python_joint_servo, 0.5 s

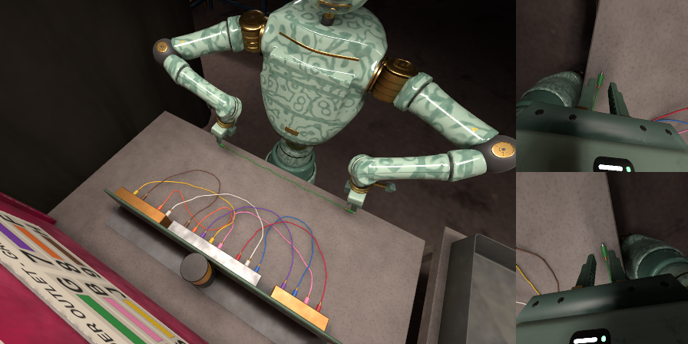R joints 82 53 -109 137 -155 111 -37, 290 -254 63, 1 -26 -97, -100 1 -1, 24. L joints 102 68 -131 137 -147 95 -44, 290 339 67, -1 25 -97, 100 1 0, 24. Torso joints 374. Base. Camera 779 179 842, -47 -24 -85, -50 86 4
right.servo_j([1.431, 0.933, -1.903, 2.386, -2.699, 1.937, -0.648])
right.gripper.move(0.024)
left.servo_j([1.782, 1.189, -2.283, 2.384, -2.572, 1.658, -0.760])
left.gripper.move(0.024)
torso.move(0.374)
base.move(0.000, 0.000, 0.000)

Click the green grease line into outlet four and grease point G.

right.servo_j([1.351, 0.908, -1.938, 2.328, -2.765, 1.872, -0.615])
left.servo_j([1.665, 1.135, -2.289, 2.319, -2.630, 1.573, -0.685])
